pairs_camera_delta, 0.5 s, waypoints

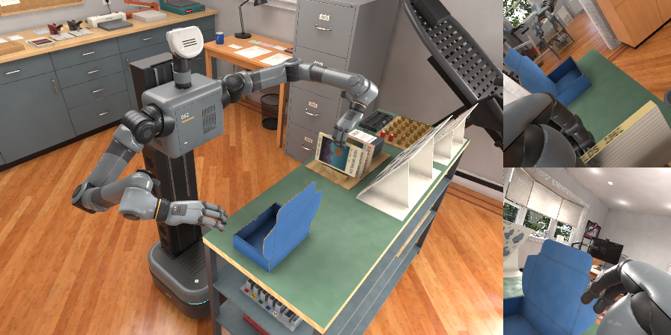R -114 154 1023, 55 48 68, 83 -24 -50, 62, tips 17 7 123, 27 86 125, 6 86 124, -16 86 121. L 353 -102 1416, -2 81 59, 68 -42 60, 4, tips 17 -36 123, 24 -56 124, 6 -56 125, -13 -56 121. Base. Camera 1786, 1 -81 -59

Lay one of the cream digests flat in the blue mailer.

R: position x=+0 y=+0 z=+0 rotation rx=+0.0 ry=-0.2 rz=+0.2 grip=-1 thumb thumb_x=+0 thumb_y=+0 thumb_z=+0 index index_x=+0 index_y=-1 index_z=+0 middle middle_x=+0 middle_y=-1 middle_z=+1 ring ring_x=+0 ring_y=+0 ring_z=+0 | L: position x=-66 y=+16 z=-78 rotation rx=-9.7 ry=-15.0 rz=-11.3 grip=-4 thumb thumb_x=+5 thumb_y=-34 thumb_z=-17 index index_x=-2 index_y=+20 index_z=-10 middle middle_x=+0 middle_y=+11 middle_z=-5 ring ring_x=+0 ring_y=+6 ring_z=-2 | base forward=+0 left=+0 turn_left=+0.0
